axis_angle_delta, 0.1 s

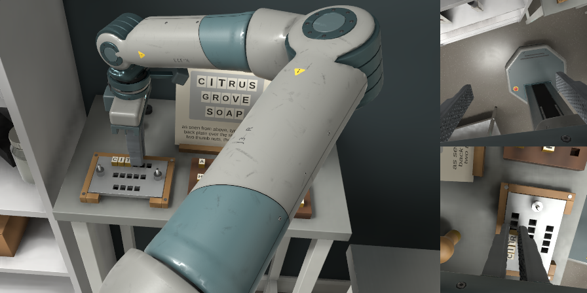R 582 -95 948, 0 0 -100, -99 -14 0, 14. L 331 162 1233, 0 0 -100, 0 -100 0, 128. Camera 6 -332 1611, 69 9 -72, 19 -98 6

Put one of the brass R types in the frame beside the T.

right position: 0.0 0.0 -0.8; rotation: 0.57 -0.78 0.26 0.1; gripper: 0.7
left position: 0.0 0.0 0.0; rotation: -0.17 -0.02 0.98 0.1
